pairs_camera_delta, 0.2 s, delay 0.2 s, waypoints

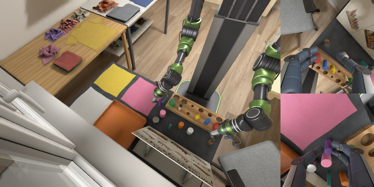R 133 51 1043, 6 51 86, 92 -36 15, 18, tips 0 -18 145, 12 19 146, -12 17 147. L 422 224 812, 6 52 85, -100 7 3, 47, tips 0 33 146, 12 -32 146, -12 -32 147. Base. Camera 1000, -7 -52 -85

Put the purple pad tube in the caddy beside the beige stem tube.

R: position x=+0 y=+0 z=+0 grip=-11 thumb thumb_x=+0 thumb_y=+6 thumb_z=+0 index index_x=+0 index_y=-6 index_z=+0 middle middle_x=+0 middle_y=-3 middle_z=+0 | L: position x=+0 y=+0 z=+0 grip=-1 thumb thumb_x=+0 thumb_y=+0 thumb_z=+0 index index_x=+0 index_y=-1 index_z=+0 middle middle_x=+0 middle_y=-1 middle_z=+0 | base forward=+0 left=+0 turn_left=+0.0
